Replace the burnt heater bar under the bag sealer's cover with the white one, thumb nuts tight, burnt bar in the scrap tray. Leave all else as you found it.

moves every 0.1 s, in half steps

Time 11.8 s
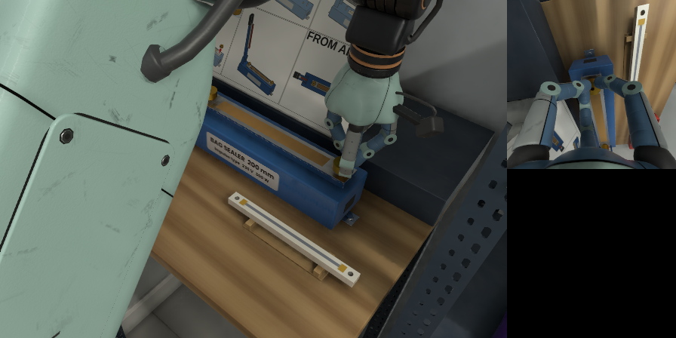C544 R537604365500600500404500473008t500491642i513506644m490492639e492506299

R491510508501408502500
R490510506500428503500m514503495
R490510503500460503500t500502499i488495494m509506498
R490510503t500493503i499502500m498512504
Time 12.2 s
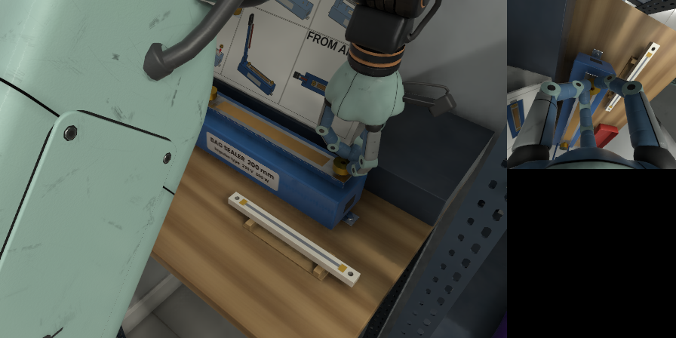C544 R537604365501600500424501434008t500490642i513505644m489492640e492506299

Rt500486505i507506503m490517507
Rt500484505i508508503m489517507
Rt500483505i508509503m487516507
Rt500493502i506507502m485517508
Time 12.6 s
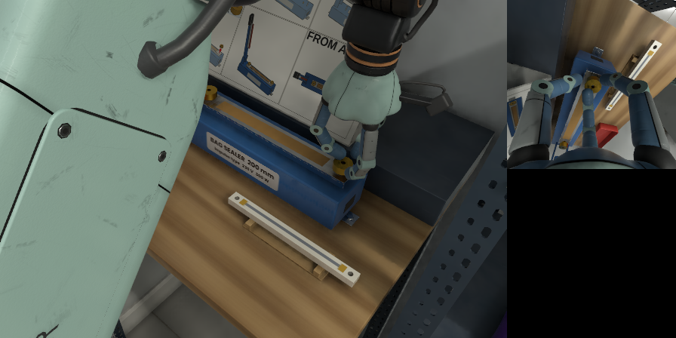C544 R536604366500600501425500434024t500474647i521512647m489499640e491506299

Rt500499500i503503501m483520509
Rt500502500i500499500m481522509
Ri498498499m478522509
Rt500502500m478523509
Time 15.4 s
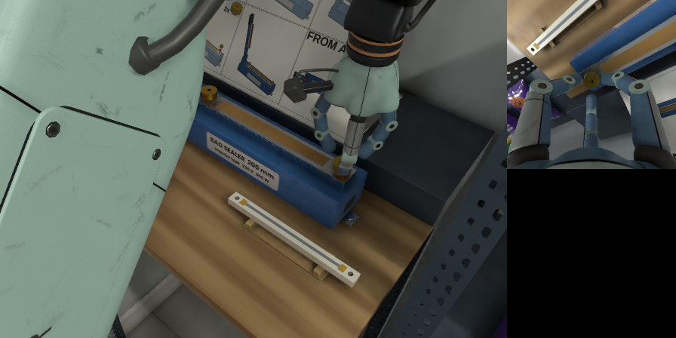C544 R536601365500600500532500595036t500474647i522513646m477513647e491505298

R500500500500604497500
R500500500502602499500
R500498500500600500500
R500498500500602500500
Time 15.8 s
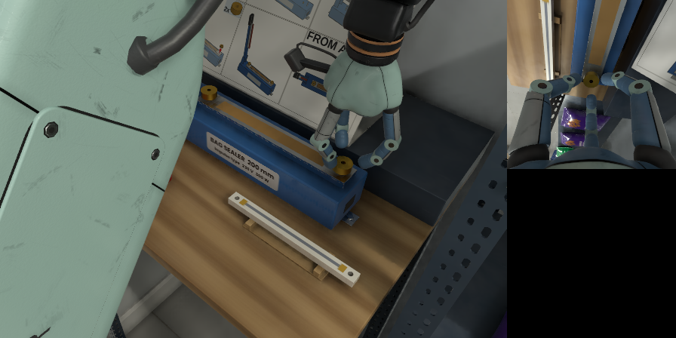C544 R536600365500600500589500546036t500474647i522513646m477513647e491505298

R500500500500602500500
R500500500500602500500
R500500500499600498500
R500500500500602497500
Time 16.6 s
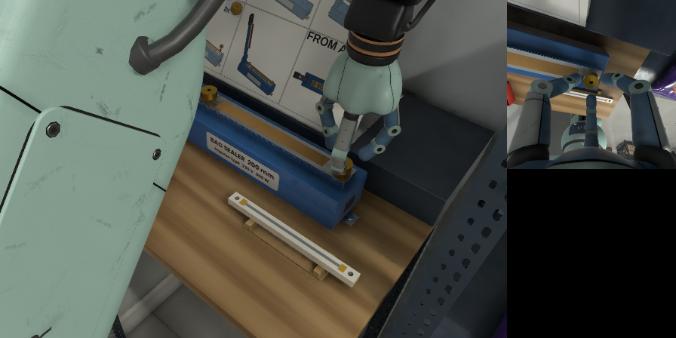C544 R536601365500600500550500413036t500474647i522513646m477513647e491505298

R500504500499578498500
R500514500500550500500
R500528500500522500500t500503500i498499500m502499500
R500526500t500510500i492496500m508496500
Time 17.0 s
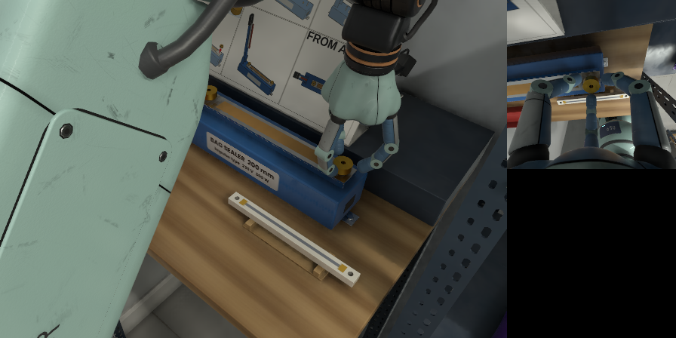C544 R536605365500600499521500402034t500475647i522512646m478512647e491506299

Rt500507497i493496497m508496497
Rt500506500i496498500m505497500
Rt500502499i499499500m502499499
Rt500510497i490494496m511494495
Rt500517492i481489489m520488488
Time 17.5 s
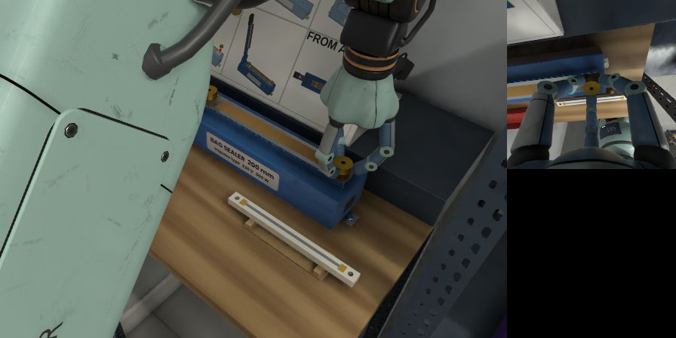C544 R536605366500600500521500402024t500481647i517510646m482510647e492506300

Rt500520489i477486485m525486484
Rt500519490i478487486m523487486
R500498500500488500500t500513494i485491492m517490491
R500498500500474500500
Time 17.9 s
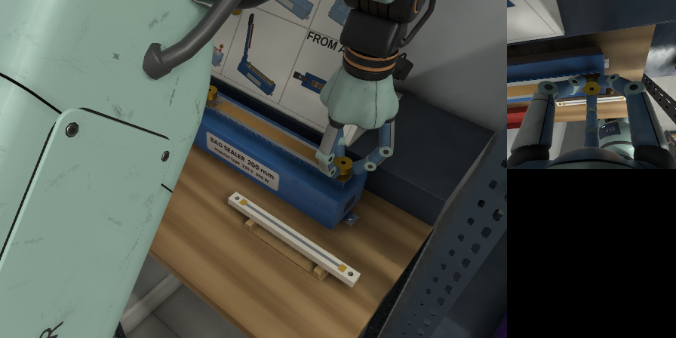C544 R536605366500600500525500403021t500482646i516510646m483510646e492506300

R500498500500466500500
R500498500500462500500
R500498500500462500500
R502498499501464502500
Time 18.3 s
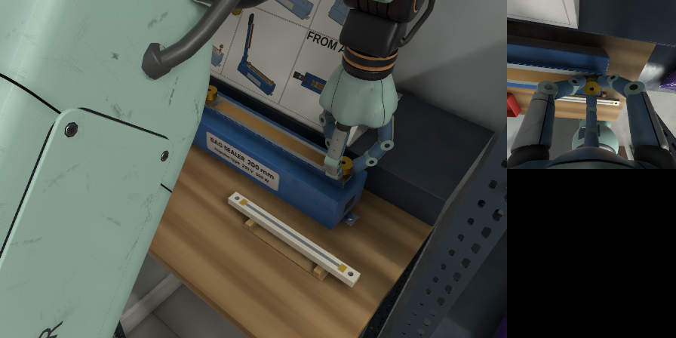C544 R535605366500600499550499413022t500482646i516510646m483510646e491506300

R502500499501464502500
R500500500500464500500t500514493i484491491
R500498500500464500500t500516492i482489490m520489489
R500498500500462500500i481489489
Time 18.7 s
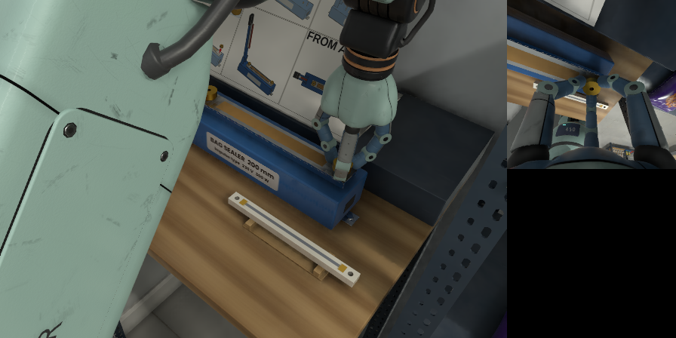C544 R535605366500600500571500430022t500482646i516510646m483510646e491506300

R502498499500462500500i482489489
R502498499500464500500m520489488
R502498499500464500500t500517492i481489489m521488488
R502498499500464500500t500519490i479487487m523487486
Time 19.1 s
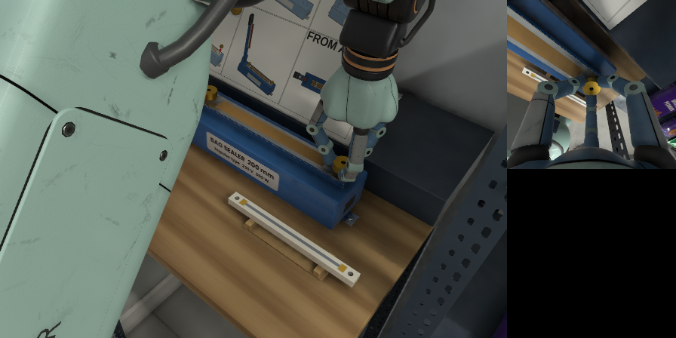C544 R535605366500600500588500452021t500482646i516509646m483510646e491506300

R502498499500464500500
R502498499500464500500
R502498499500464500500
R503498500500462500500
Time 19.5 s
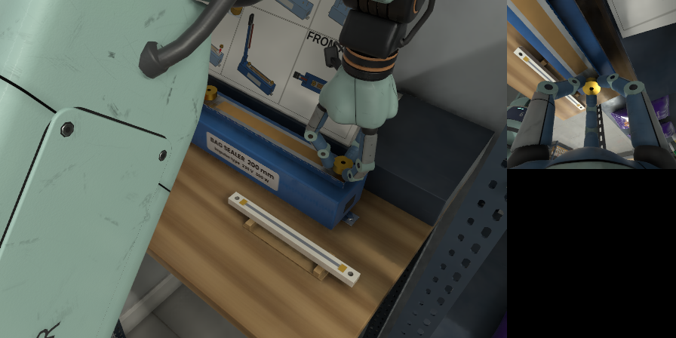C544 R535605365500600500598500478021t500482646i516509646m483510646e491506299

R503498500500440500500
R502498499500410500500
R502498499500392500500
R503498500500388500500
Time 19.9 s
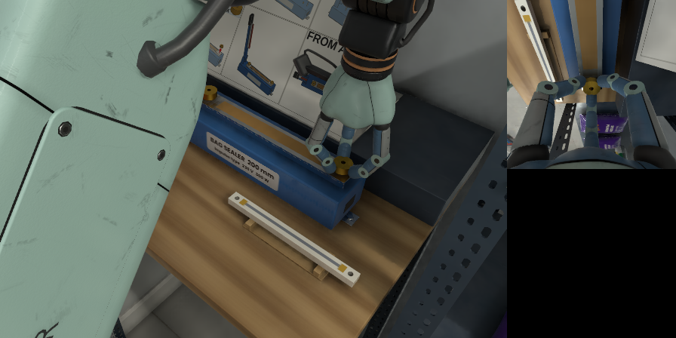C544 R535605365500600500593500538021t500482646i516509646m483510646e491506299

R501498502498388501500
R501498502498390501500
R503498500501388502500
R503498500501388502500
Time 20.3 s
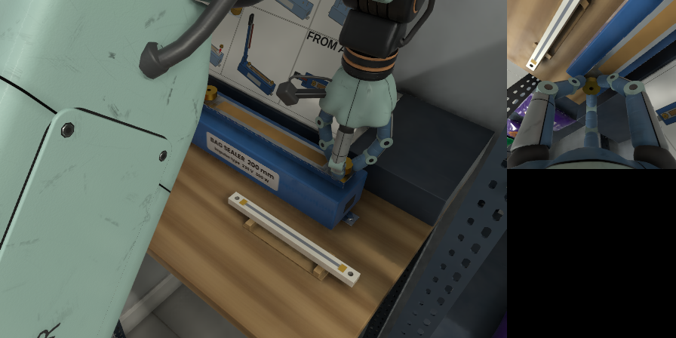C544 R535605365500600500533500594021t500482646i517509646m484510646e491506299

R501498502500388500500
R501498502500388500500i477489486
R501498502500388500500
R501498502500388500500
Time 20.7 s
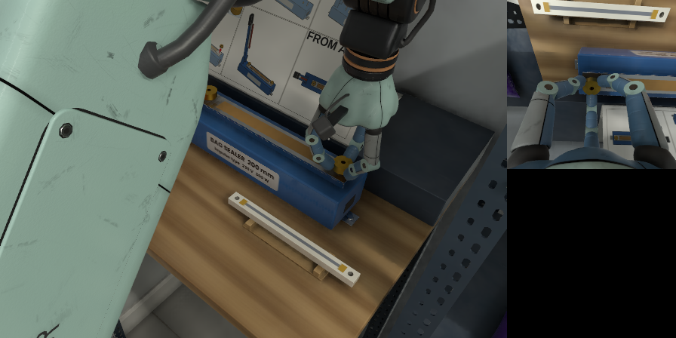C544 R535605365500600500452500588021t500482646i516509646m484510646e491506299

R501498502500388500500
R501498502501386502500
R500498503501388502500
R500498503500390500500
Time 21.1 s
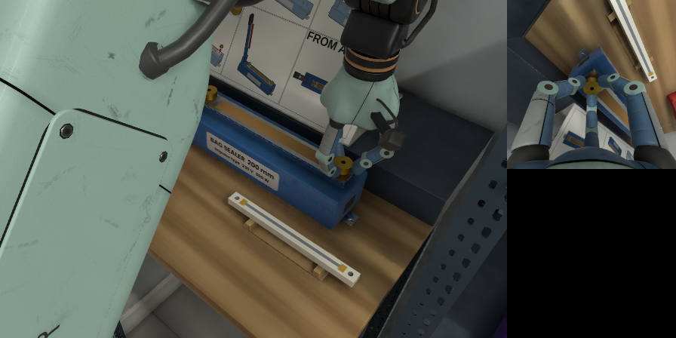C544 R536605365500600500402500522021t500482646i516509646m484510646e491506299

R500498503500388500500m521486486
R500498503500388500500
R500498500500404500500
R500498500500422500500
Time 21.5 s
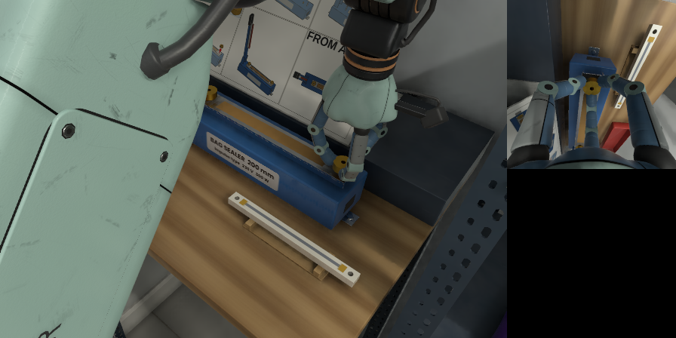C544 R536605365500600500416500445021t500482646i516510646m483510646e491506299

R498498501500452500500
R498498501500480500500
hold
Ri479487487m521487487
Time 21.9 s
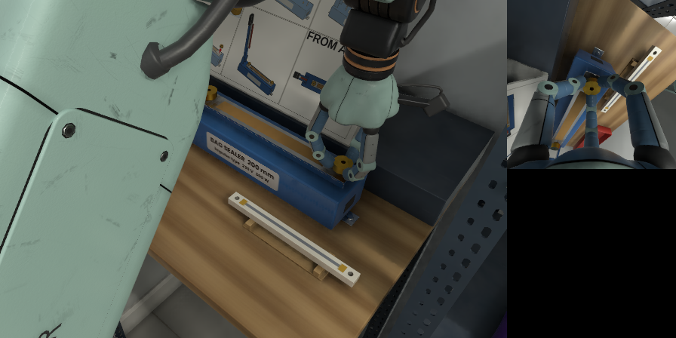C544 R536605365500600500430500428021t500482646i516510646m483509646e491506299

Rt500515493i482489490m518489490
Rt500507497i492495496m508495496
Rt500499500i500501500m499500500
Rt500497500i502502500m498501500
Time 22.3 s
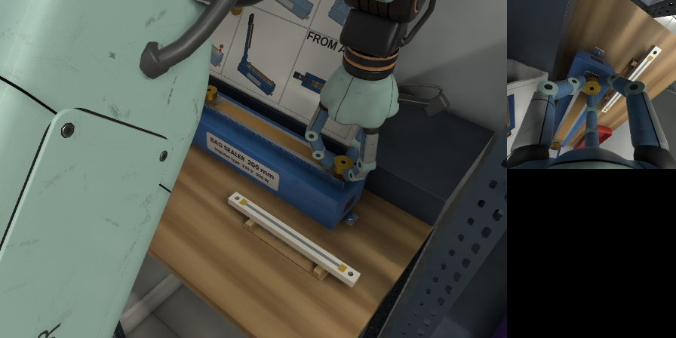C544 R536605365500600500430500428023t500481647i517510646m483510646e491506299

R500500500t500496500i502502500m497501500
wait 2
Rt500499500
Rt500499500i501500500
R500500500t500499500m499501500
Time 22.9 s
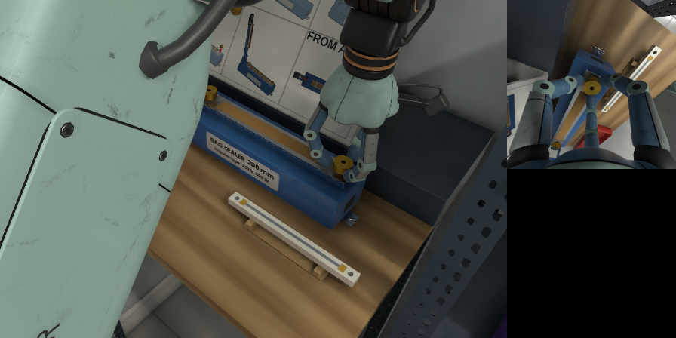C544 R536605366500600500430500428030t500477647i520512646m480512646e491506299

Rt500499500
Ri501500500
hold
R500500500500502500500
R500500500500520500500
R500500500500546500500
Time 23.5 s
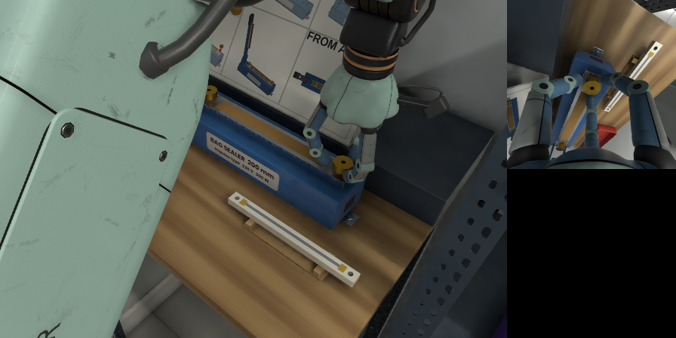C544 R536605366500600500423500436032t500476647i521512646m479512646e491506299

R500500500500576500500
R500500500500600500500
R500500500500612500500
R500500500499616498500
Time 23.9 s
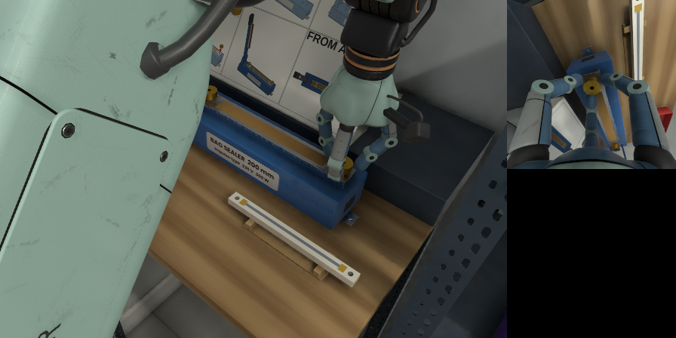C544 R536605365500600500400500507032t500476647i521512646m479512646e491506299

R500498500499616498500
R500500500500616500500
R500500500502616499500
R500500500499616498500
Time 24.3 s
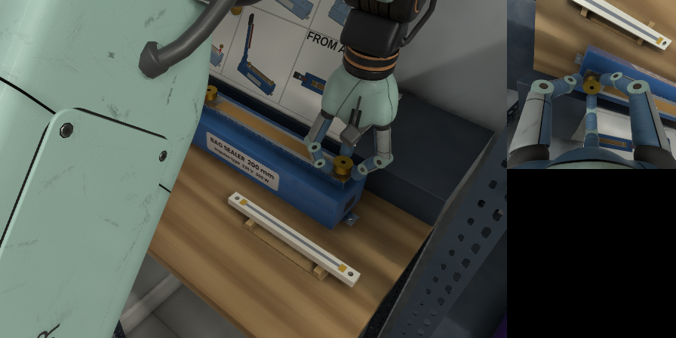C544 R536605365500600500441500581032t500476647i521512646m479512646e491506299

R500500500500616500500
R500500500500614500500
R500500500500616500500
R500500500500616500500
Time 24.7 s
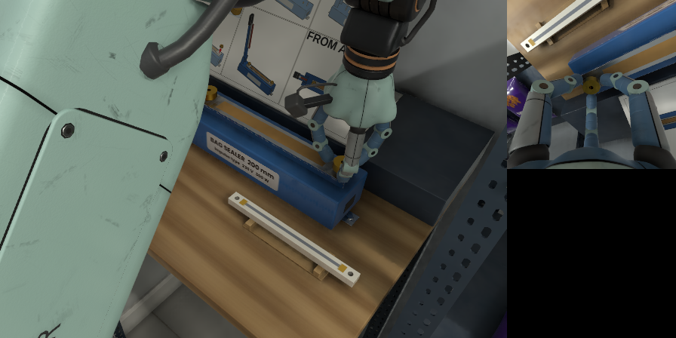C544 R536605366500600500524500597032t500476647i521512646m479512646e491506299

R500500500499616498500
R500500500499616498500
R500500500502614499500
R500500500502616499500
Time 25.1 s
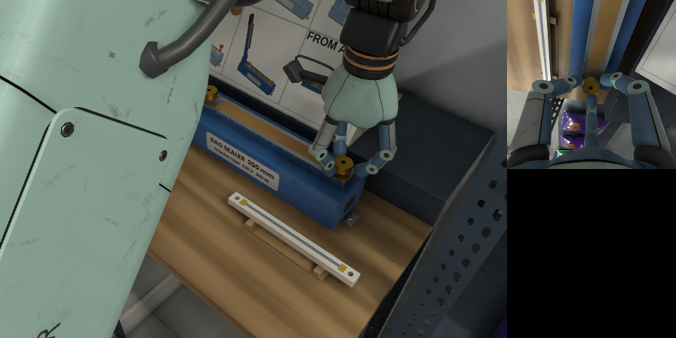C544 R536605366500600500590500544032t500476647i521512646m479512646e491506299

R500500500500616500500
R500500500500616500500
R500500500499616498500
R500500500499616498500
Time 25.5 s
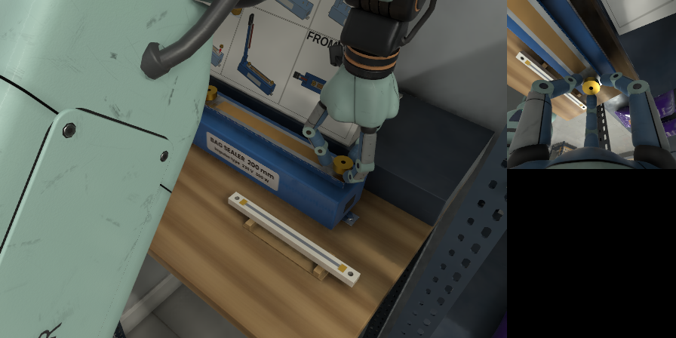C544 R535605365500600500591500458032t500476647i521512646m479512646e491506300

R500500500502614499500
R500500500502614499500
R500500500500600500500
R500500500499580498500t500502500i498499500m501499500
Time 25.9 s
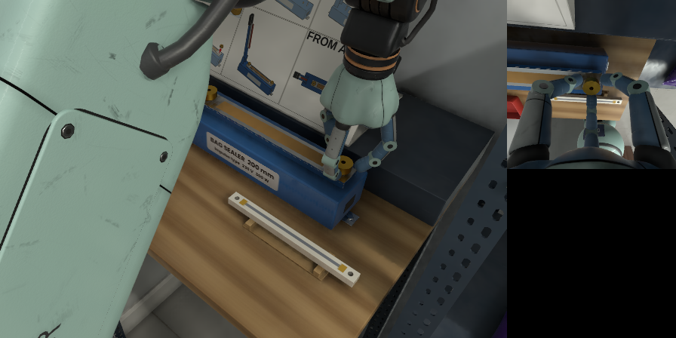C544 R536605365500600500535500406032t500476647i521512646m479512646e492506299

R500500500499548498500t500505500i496498500m508495500
R500500500500520500500
R500500500t500505500i496498500m504498500
Rt500501500i496498500m499500499
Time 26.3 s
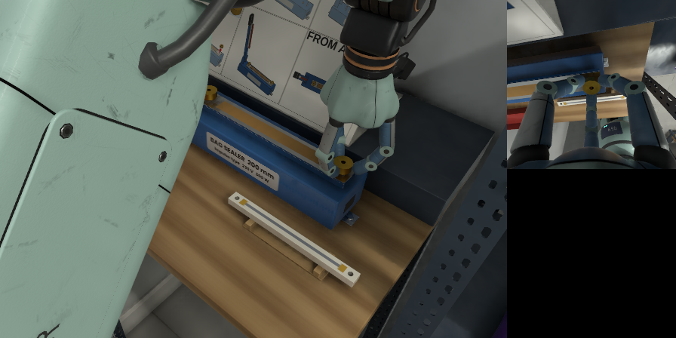C544 R535605365500600500520500402024t500480647i518510647m482510647e491506299

Rt500504498i496498498m506496497
Rt500507496i491495495m512493494
Rt500508496m513493494
R500500500500498500500m512493495
R500500500500480500500
R500498500500454500500
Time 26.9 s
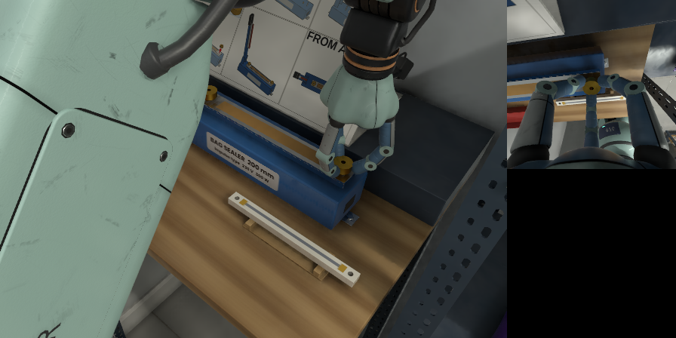C544 R535605365500600500526500403022t500481646i516510646m483509647e491506299

R500498500500424500500
R501500502500400500500
R501500502501388502500t500508497i490494495m513494494
R500500500501384502500t500509496i489493494m514493493
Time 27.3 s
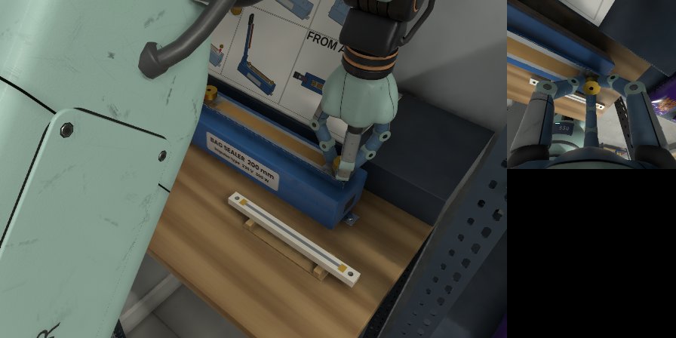C544 R535605365500600500581500442022t500481646i516510646m483509647e491506299

R500500500500382500500t500510496i488492494m516492492
R500498500500382500500
R501498502498384501500i488493494
R501500502498384501500
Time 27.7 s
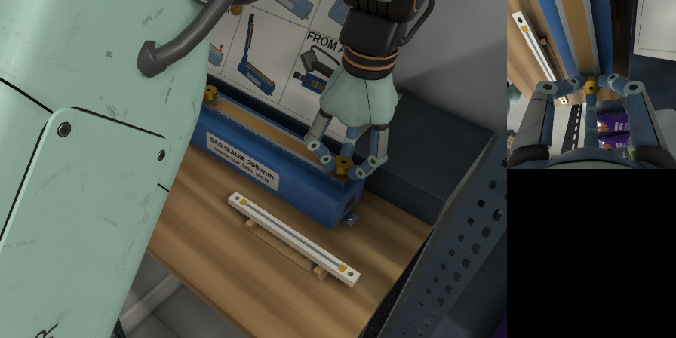C544 R535605365500600500597500526022t500481646i516509646m483509647e491506299

R500500500501384502500t500511495
R500498500501384502500
R500500500500384500500
R501500502498384501500
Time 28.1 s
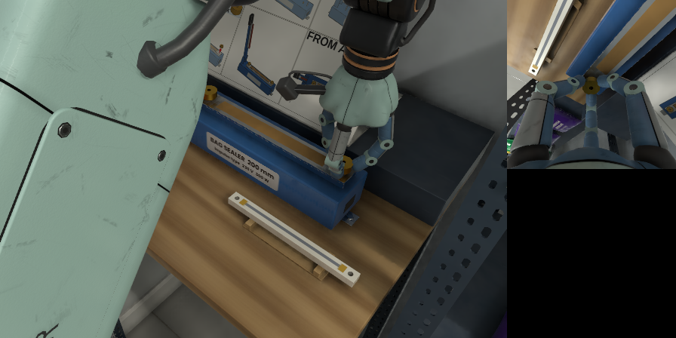C544 R535605365500600500542500591022t500481646i517509646m484509647e491506299

R501498502498382501500
R500500500501384502500
R500500500501384502500
R500498500500384500500
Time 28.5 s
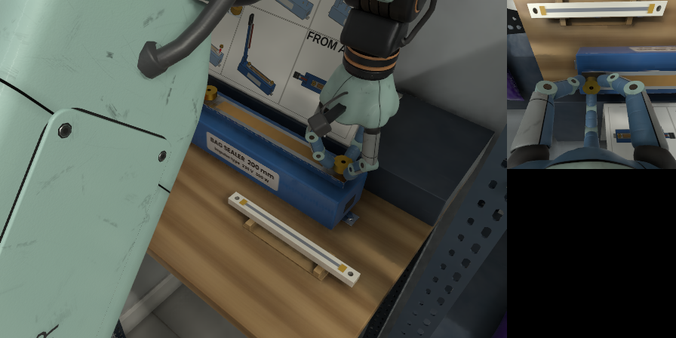C544 R535605365500600500457500590022t500481646i517509646m484509647e491506299

R501500502500384500500
R501500502500384500500
R500498500500384500500
R500498500500384500500i486493493m513491493
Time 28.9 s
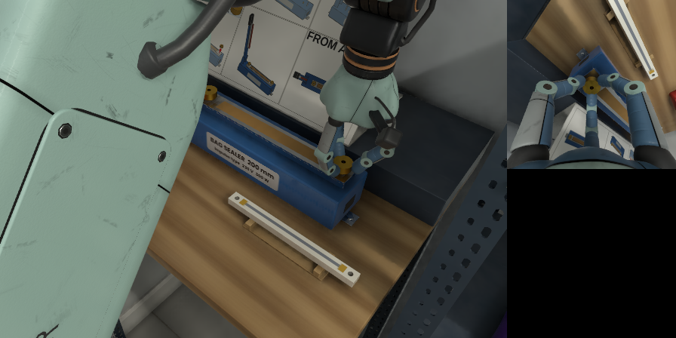C544 R535605365500600500403500525022t500481646i517509646m484510647e491506299

R500500500500386500500
R501500502500386500500
R501498502498398501500
R501500502500420500500t500509496i488494494m512493494
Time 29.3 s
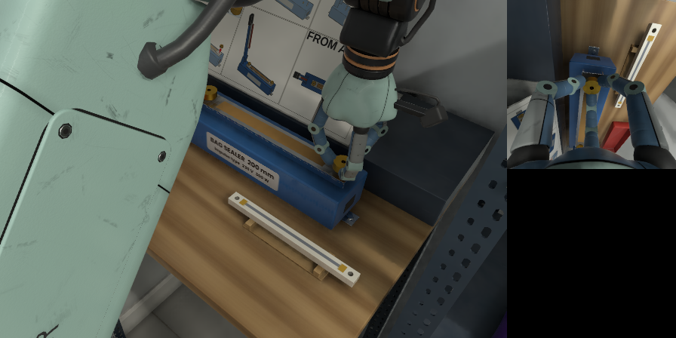C544 R535605365500600500416500446022t500481646i517510646m484509647e491506299

R501500502500452500500t500504498i495497497m506497497
R500498500500480500500t500499500i501500500m500499500
Rt500497500i503501500m498501500
Rt500496500i503501500m497501500
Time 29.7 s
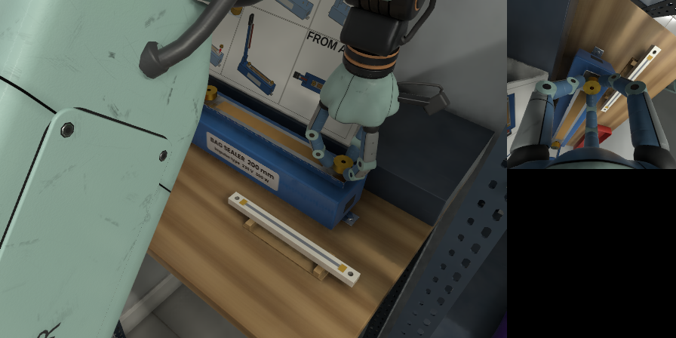C544 R535605366500600500430500428025t500480646i518511646m482510647e491506299

hold
hold
Rm498501500
Rt500499500i501501500
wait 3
